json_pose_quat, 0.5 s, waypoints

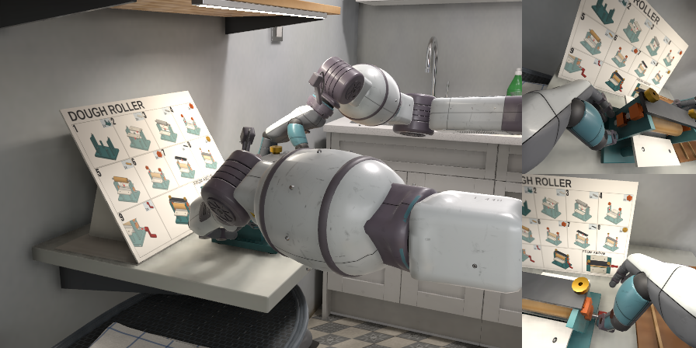R 729 129 959, -8 44 -89, 98 -14 -16, 45, tips 21 13 153, 21 103 155, 9 55 93. L 697 369 923, -7 -87 -49, -95 -9 29, 28, tips 22 -34 153, 33 -82 154, 9 -82 154. Base. Camera 231 1228 1249, 43 -87 -23, -90 -44 0
{"right": {"position": [0.729, 0.129, 0.959], "rotation": [0.202, -0.746, -0.625, -0.116], "gripper": 0.045, "thumb": [0.021, 0.013, 0.153], "index": [0.021, 0.103, 0.155], "middle": [0.009, 0.055, 0.093]}, "left": {"position": [0.697, 0.369, 0.923], "rotation": [0.422, 0.687, -0.525, 0.273], "gripper": 0.028, "thumb": [0.022, -0.034, 0.153], "index": [0.033, -0.082, 0.154], "middle": [0.009, -0.082, 0.154]}, "base": [0.000, 0.000, 0.000]}

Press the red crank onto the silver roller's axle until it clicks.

{"right": {"position": [0.742, 0.092, 0.958], "rotation": [0.273, -0.608, -0.674, -0.319], "gripper": 0.047, "thumb": [0.021, 0.012, 0.153], "index": [0.021, 0.104, 0.155]}, "left": {"position": [0.697, 0.367, 0.924], "rotation": [0.421, 0.687, -0.525, 0.273], "thumb": [0.022, -0.033, 0.153]}}
